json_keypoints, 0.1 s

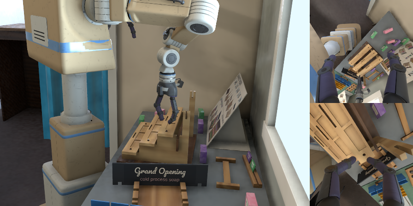R 228 -326 203, 0 1 -100, 14 -99 -1, 26, tips 0 -21 146, 0 21 146. L 259 74 469, 0 0 -100, 100 0 0, 126, tips 0 75 146, 0 -74 147. Base. Camera -487 -1253 638, 55 78 -30, 82 -58 2
{"right": {"points": [227.6, -326.9, 322.5, 224.7, -303.0, 202.7, 231.0, -348.6, 202.3], "thumb": [0.0, -21.4, 145.5], "index": [0.0, 21.3, 146.2]}, "left": {"points": [258.8, 73.4, 589.2, 332.2, 73.5, 469.3, 186.1, 73.7, 469.0], "thumb": [0.0, 74.6, 146.0], "index": [0.0, -74.0, 146.6]}, "base": [0.0, 0.0, 0.000]}

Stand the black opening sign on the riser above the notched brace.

{"right": {"points": [186.4, -366.7, 309.2, 188.5, -349.6, 189.2, 183.5, -383.2, 189.2], "thumb": [0.0, -13.8, 143.6], "index": [0.0, 10.9, 142.8]}, "left": {"points": [258.7, 73.5, 589.2, 332.1, 73.6, 469.4, 186.0, 73.8, 469.0]}}
